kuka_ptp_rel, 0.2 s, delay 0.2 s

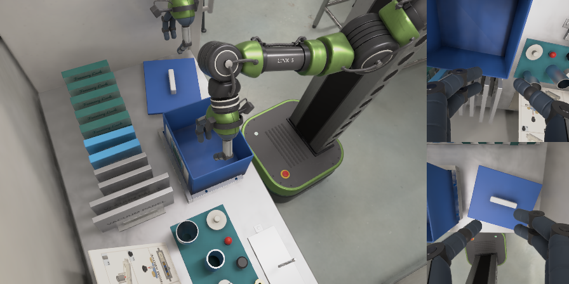R joints 7 16 92 42 -100 90, 591 -212 1088, 18 0 -98, 0 -100 0, 42, tips 0 -30 146, 12 29 147, -12 29 147. L joints -16 32 67 -41 -100 -78, 671 127 1090, 17 0 -98, 1 100 0, 41, tips 0 30 145, 12 -29 147, -12 -29 147. Torso joints 845. Base. Camera 906 404 1823, -30 -34 -89, -86 51 9

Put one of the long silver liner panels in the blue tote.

R: PTP_REL {A1 0.14, A2 -0.32, A3 0.61, A4 0.10, A5 -0.21, A6 0.03}
R: GRIP(42.5)
L: PTP_REL {A1 -0.15, A2 -0.38, A3 0.86, A4 -0.12, A5 -0.38, A6 -0.15}
L: GRIP(41.8)
SET_base({forward 38.5, left 17.1, turn_left -1.15})
